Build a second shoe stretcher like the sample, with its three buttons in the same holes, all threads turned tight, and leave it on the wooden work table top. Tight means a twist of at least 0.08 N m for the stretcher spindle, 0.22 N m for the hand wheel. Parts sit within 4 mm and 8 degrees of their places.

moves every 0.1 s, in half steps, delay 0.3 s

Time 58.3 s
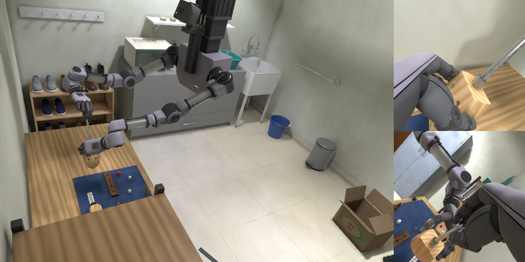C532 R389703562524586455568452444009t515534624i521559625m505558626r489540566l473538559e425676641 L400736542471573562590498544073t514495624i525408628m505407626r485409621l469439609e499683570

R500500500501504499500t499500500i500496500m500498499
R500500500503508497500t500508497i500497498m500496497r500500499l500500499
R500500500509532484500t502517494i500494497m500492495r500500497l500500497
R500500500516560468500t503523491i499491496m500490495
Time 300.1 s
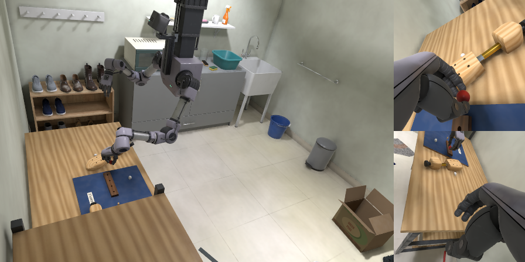C532 R377743710500600500498500400046t515516624i523578625m505578625r489541566l473538560e424736783 L416776567500600500588500452017t515469624i522436625m505438625r488459557l473461553e496741604

L471534518500486500500t501488497i499507498l500499499
L494530506497494501500t501489497i500506498m500505498
Lt501491497m500504498
hold
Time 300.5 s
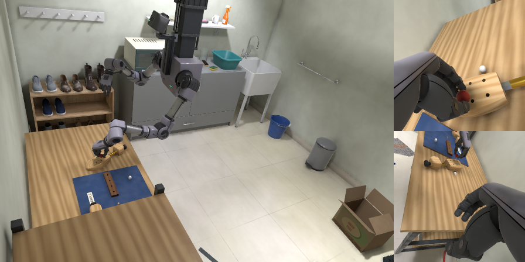C532 R377742710500600500498500400046t515516624i523578625m505578625r489541566l473538560e424736783 L403778575501600501596500472017t515469624i522436625m505438625r488457556l472460551e486743616

L498498499
Li500505499m500504499
L500504500
L500510500
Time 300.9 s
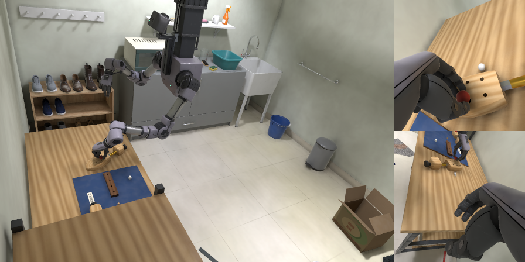C532 R377743710500600500498500400046t515516624i523578625m505578625r489541566l473538560e424736783 L403780575500600500596500474017t514469624i522436625m505439625r488457556l472460551e487744617

L500512500
L500510500
L500508500
L500506500
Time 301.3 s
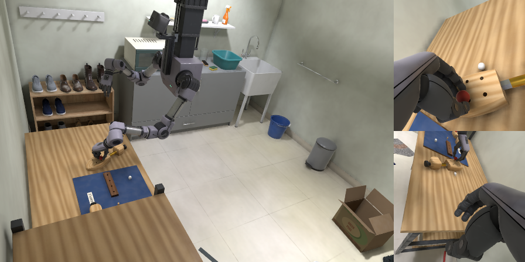C532 R377743710500600500498500400046t515516624i523578625m505578625r489541566l473538560e424736783 L403781575500600500596500473017t515469624i522436625m505438625r488457556l472460551e487744617

L500506500
L500506500
L500506500
hold
